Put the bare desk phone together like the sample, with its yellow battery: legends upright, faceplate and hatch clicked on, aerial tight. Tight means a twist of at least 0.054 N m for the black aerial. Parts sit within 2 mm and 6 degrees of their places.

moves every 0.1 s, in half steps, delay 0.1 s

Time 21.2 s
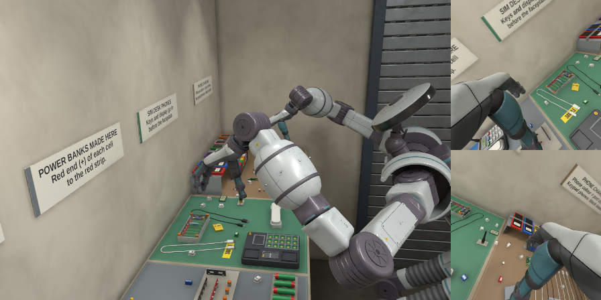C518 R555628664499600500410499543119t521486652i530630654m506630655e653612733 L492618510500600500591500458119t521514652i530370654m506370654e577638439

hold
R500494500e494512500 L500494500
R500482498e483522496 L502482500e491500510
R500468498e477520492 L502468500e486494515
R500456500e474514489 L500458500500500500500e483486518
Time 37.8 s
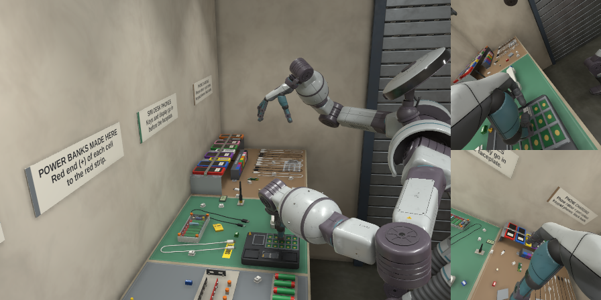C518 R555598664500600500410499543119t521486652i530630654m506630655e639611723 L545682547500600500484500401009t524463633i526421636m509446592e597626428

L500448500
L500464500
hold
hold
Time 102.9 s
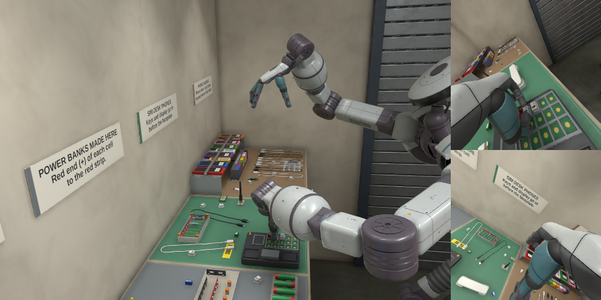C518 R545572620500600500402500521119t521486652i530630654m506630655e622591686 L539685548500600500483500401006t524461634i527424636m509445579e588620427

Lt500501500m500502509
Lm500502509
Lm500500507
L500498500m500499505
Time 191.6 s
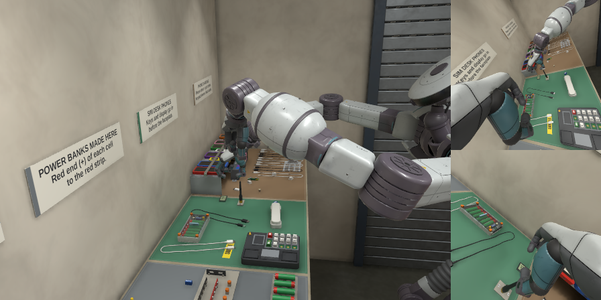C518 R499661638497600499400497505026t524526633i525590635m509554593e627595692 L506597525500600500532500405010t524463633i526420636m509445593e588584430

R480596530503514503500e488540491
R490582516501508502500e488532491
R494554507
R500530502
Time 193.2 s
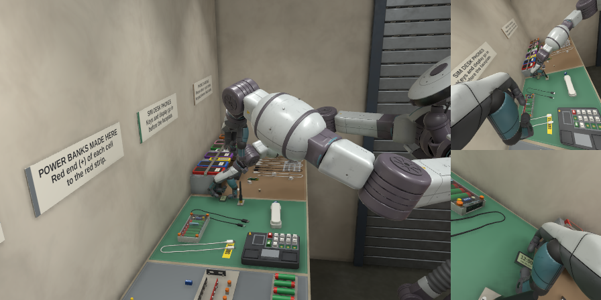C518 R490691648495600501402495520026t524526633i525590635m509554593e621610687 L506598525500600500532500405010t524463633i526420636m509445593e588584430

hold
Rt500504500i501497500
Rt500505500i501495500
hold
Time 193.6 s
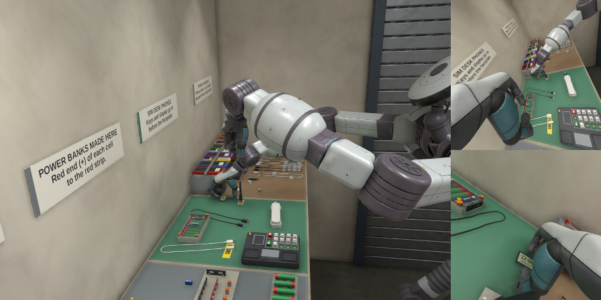C518 R490691648495600501402494520024t524527633i525589635m509554593e621610687 L505598525500600500532500405010t524463633i526420636m509445593e588584430

Rt500503500i500495500
Rt500502500i500495500
Ri500495500
Rt500502500i501495500
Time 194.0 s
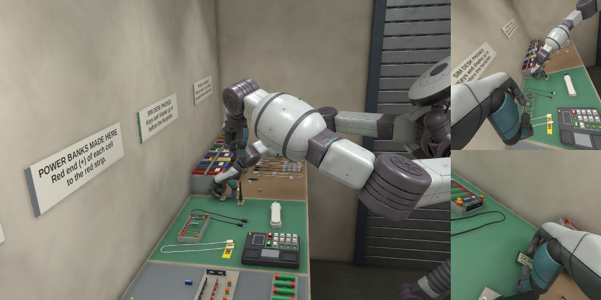C518 R490691648495600501402494520017t524531633i526583635m509554593e621610687 L506598525500600500532500405010t524463633i526420636m509445593e588584430

Rt500503500i501495500
Rt500504500i501495500
Rt500500499i500499500
Rt500502498i500498498m500500499
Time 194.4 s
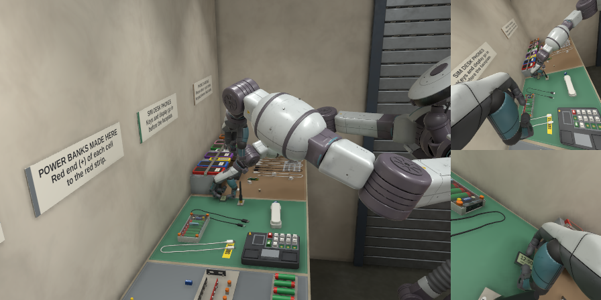C518 R490691648494600501402494520013t524533634i526578636m509554593e621610687 L506598525500600500532500405010t524463633i526420636m509445593e588584430

Rt500504498i500496498m500499496
Rt500503499i500498499
Rt500503500i500497500m500500496
Rt500503500i500497500m500500496
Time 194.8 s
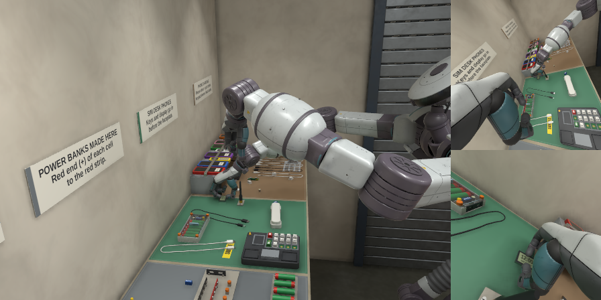C518 R490691648495600501402494520008t524536632i527576634m509553590e621610687 L505598525500600500532500405010t524463633i526420636m509445593e588584430

Rt500502501i500499501m500501504
Rt499504501i500497501
Rt499504501i500497501
Rt499500500i501496501
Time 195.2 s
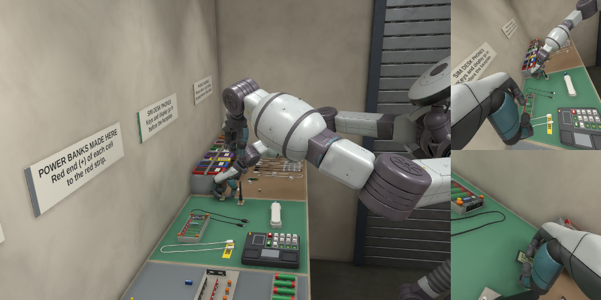C518 R490691648494600501402494520005t524538633i527574635m509554591e621610687 L506598525500600500532500405010t524463633i526420636m509445593e588584430

Rt500499500i500496501
Ri501495500
Ri501495500
Rt501504499i500499499
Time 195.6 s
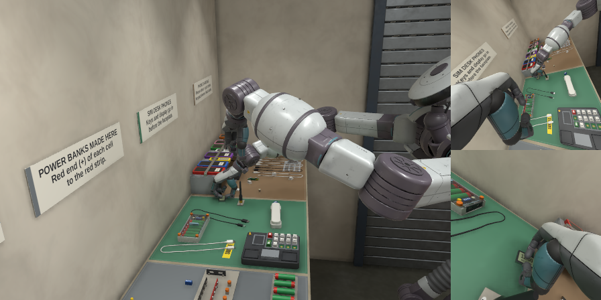C518 R490691648494600501402494520002t524539634i527569635m509554593e621610687 L506598525500600500532500405010t524463633i526420636m509445593e588584430

Rt501507498i500498499m500500497
Rt501509497i500496498m500499496
Rt501506498i501497499m500500497
Rt500497500i499507500m500499500
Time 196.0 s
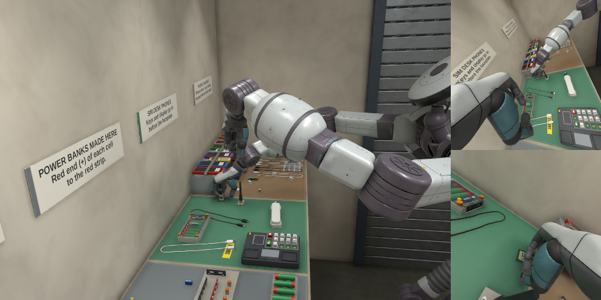C518 R490691648495600501402494520000t525545632i528564634m509554590e621610687 L506598525500600500532500405010t524463633i526420636m509445593e588584430

Rt499486502i497520502m500500503
Rt499482503i496525501m500500504
Rt500485501i497520501
Rt500491500i498514500
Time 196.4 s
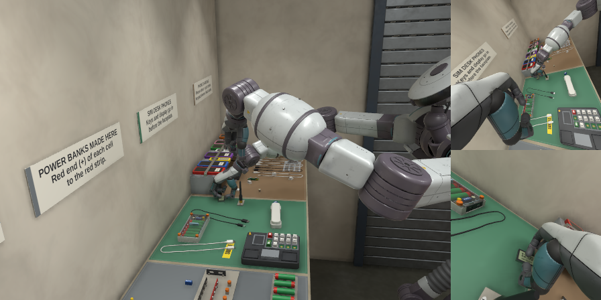C518 R490691648494600501402494520012t524535633i526580635m509554592e621610687 L506598525500600500532500405010t524463633i526420636m509445593e588584430

Ri499508500
Ri500501500
Ri500498500
Ri500497500
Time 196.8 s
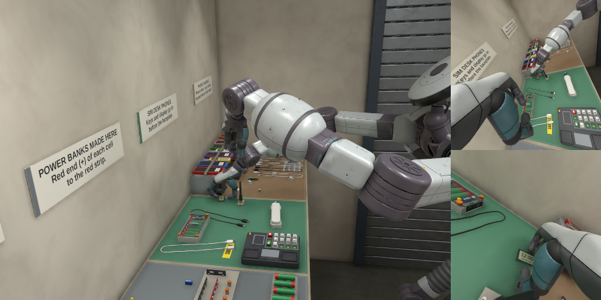C518 R490691648495600501402494520027t524526633i524594635m509554593e621610687 L505598525500600500532500405010t524463633i526420636m509445593e588584430

Ri500498500
hold
hold
R500484500
R500470500
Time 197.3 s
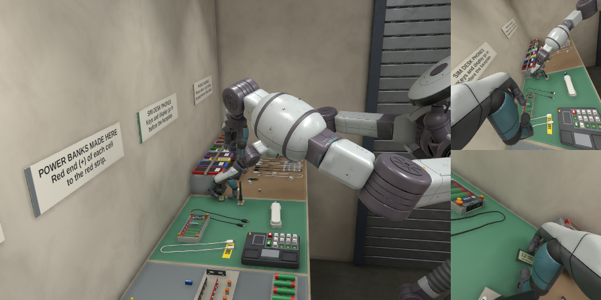C518 R490691648495600501402494520026t524526633i525591635m509554593e621610687 L505598525500600500532500405010t524463633i526420636m509445593e588584430

R500462500
R500466500
R500478502
hold
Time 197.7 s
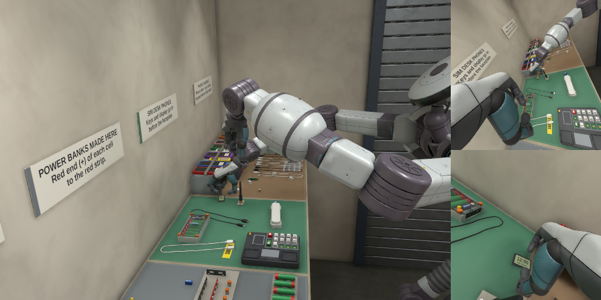C518 R490683648494600501402494520026t524526633i525591635m509554593e622607688 L506598525500600500532500405010t524463633i526420636m509445593e588584430

hold
hold
R507500504
R513500507
